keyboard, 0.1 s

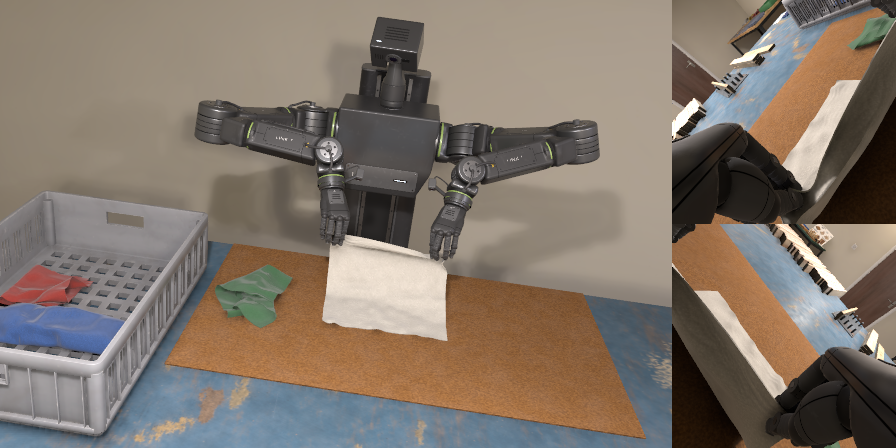R 74 683 1410, 1 100 -5, 23 -5 -97, 0, tips 13 35 105, 19 43 106, 4 40 106, -10 38 102, -23 40 92. L 298 684 1386, -3 100 -4, 45 5 89, 0, tips 14 -36 105, 18 -43 106, 7 -42 107, -11 -38 102, -23 -40 92. Base. Camera 807, 4 41 91, 99 -10 0

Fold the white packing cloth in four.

R> w1 L> f1 w1
